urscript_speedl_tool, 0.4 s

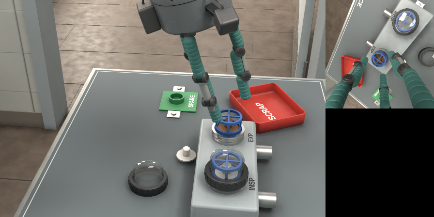R 81 385 629, 29 96 4, -36 15 -92, 54. Camera 505, -1 54 84, 100 2 0

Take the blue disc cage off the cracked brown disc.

speedl(in_tool([0.004, -0.011, 0.021, 0.04, 0.04, -0.08]), a=5)
rq_move(148)
